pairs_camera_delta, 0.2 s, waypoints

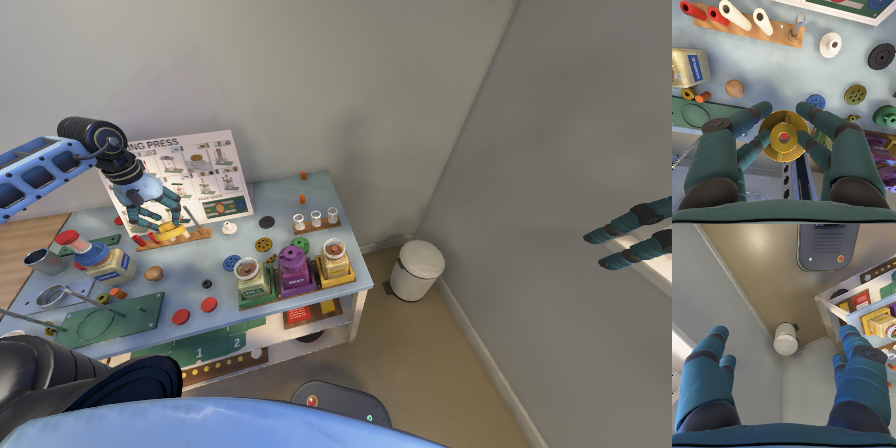R 389 39 259, 0 64 77, -98 -16 13, 112, tips 19 -66 131, 19 66 131, -19 66 131, -19 -66 131. L -438 -14 575, -1 64 77, 91 -32 28, 23, tips 19 20 131, 19 -20 131, -19 -21 131, -19 21 131. Base. Head 12 50. Camera 636, 0 -64 -77

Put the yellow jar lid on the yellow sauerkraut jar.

R: position x=+0 y=+0 z=+0 rotation rx=+0.0 ry=-0.1 rz=+0.1 thumb thumb_x=+0 thumb_y=+0 thumb_z=+0 index index_x=+0 index_y=+0 index_z=+0 middle middle_x=+0 middle_y=+0 middle_z=+0 ring ring_x=+0 ring_y=+0 ring_z=+0 | L: position x=+0 y=+0 z=-1 grip=+1 thumb thumb_x=+0 thumb_y=+0 thumb_z=+0 index index_x=+0 index_y=+0 index_z=+0 middle middle_x=+0 middle_y=+30 middle_z=-14 ring ring_x=+0 ring_y=-30 ring_z=-14 | base forward=+4 left=-8 turn_left=+0.5 | head pan=+0.1 tilt=+0.0
